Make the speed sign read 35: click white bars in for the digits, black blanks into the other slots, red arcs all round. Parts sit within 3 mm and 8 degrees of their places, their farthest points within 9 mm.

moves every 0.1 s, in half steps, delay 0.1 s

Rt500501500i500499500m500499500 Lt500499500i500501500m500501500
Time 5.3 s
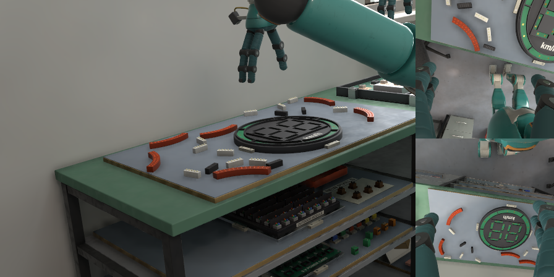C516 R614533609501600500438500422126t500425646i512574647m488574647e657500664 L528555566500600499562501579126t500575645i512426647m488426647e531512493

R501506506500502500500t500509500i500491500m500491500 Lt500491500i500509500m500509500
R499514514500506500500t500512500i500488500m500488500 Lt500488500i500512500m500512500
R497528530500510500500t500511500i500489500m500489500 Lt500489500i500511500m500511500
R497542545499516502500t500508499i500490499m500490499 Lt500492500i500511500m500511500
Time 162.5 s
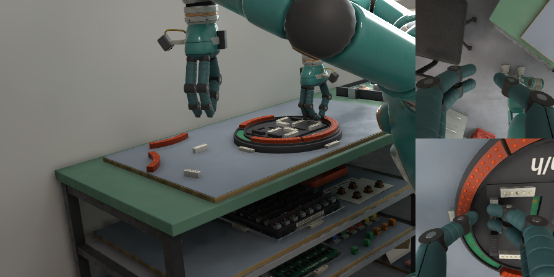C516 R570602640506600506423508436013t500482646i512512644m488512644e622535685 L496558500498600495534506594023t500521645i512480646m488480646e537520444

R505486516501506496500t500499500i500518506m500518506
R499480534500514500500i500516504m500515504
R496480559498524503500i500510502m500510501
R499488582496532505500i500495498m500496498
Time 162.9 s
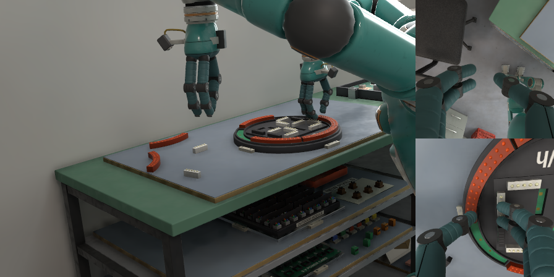C516 R570598646507600505419509442031t500481646i512529650m488529651e629533685 L495558501498600495534506594023t500521645i512480646m488480646e537520444

R501494593497536508500i500489497m500490497
R502498596497536508500i500489497m500490497
R499502596497536508500i500494498m500493498
R499504596498538506500
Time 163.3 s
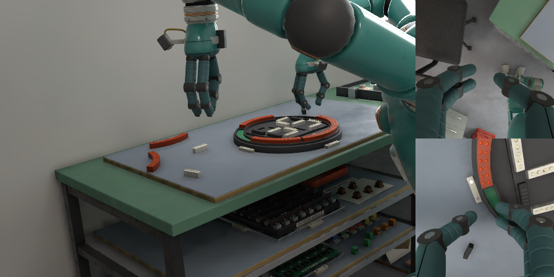C516 R570597666503600500406503465023t500480646i512520648m488521648e641532684 L495557501498600495534506594023t500521645i512480646m488480646e537519444

R500506594500538507500
R500510594501538508500
R499514586501534508500
R501516570500528507500
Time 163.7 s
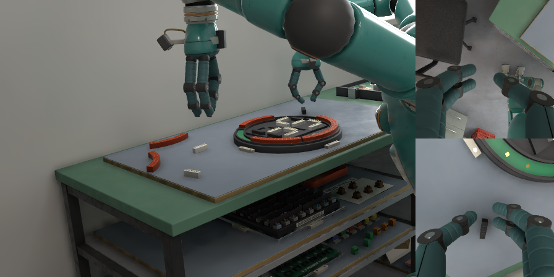C516 R569599686498600500400498493021t500480646i512519647m488518647e645532683 L495557501498600495534506594023t500521645i512480646m488480646e537519444

R499516549501520506500
R499514529500514503500
R501512513
R499506504502502501500
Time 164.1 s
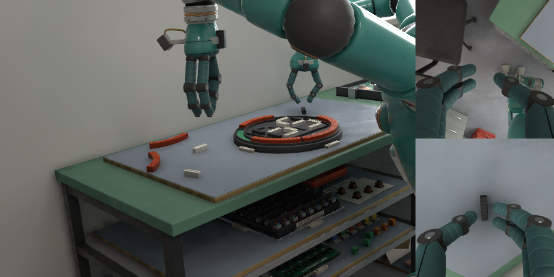C516 R569602696495600500400495507021t500480646i512519647m488518647e645532683 L495557501498600495534506594023t500521645i512480646m488480646e537519444

hold
hold
R501500498
R501508498
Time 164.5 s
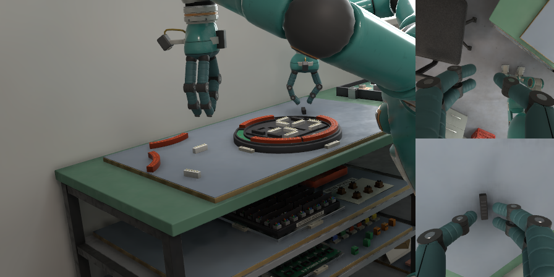C516 R569603696494600501400494507021t500480646i512519647m488518647e645532683 L495557501498600494534506594023t500521645i512480646m488480646e537519444

R501522498500498500500
R501530498
R500530500
R500522500
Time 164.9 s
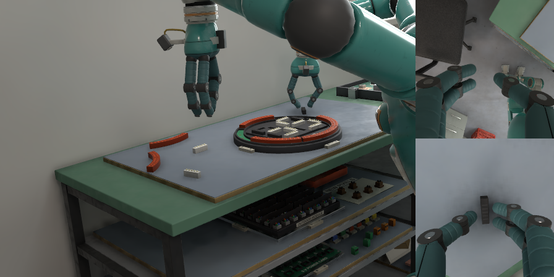C516 R569607696494600501400494506021t500480646i512519647m488518647e644532684 L495558501498600494534506594023t500521645i512480646m488480646e537519444

hold
hold
hold
Rt500506500i500494500m500494500
hold
